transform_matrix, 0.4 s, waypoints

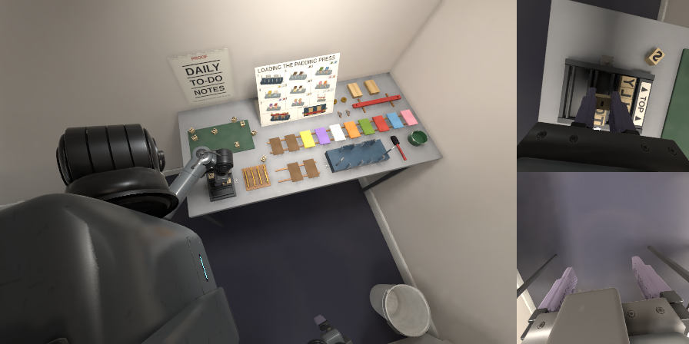R 275 -281 956, 0 0 -100, 0 -100 0, 94. L 130 401 864, -29 6 -95, 19 98 0, 25. Base. Head 66 69. Camera 183 51 1739, 15 33 -93, 91 -41 0
right matrix: 1.000 0.000 0.000 0.275 0.000 -1.000 0.000 -0.281 0.000 0.000 -1.000 0.956; gripper: 0.094
left matrix: -0.938 0.186 -0.294 0.130 0.177 0.983 0.056 0.401 0.299 0.000 -0.954 0.864; gripper: 0.025
base: 0.000 0.000 0.000
head: 1.150 1.199

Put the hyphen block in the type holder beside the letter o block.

right matrix: 1.000 0.000 -0.001 0.275 0.000 -1.000 0.001 -0.281 -0.001 -0.001 -1.000 0.956
left matrix: -0.939 0.187 -0.290 0.131 0.178 0.982 0.056 0.401 0.295 0.001 -0.955 0.856; gripper: 0.014
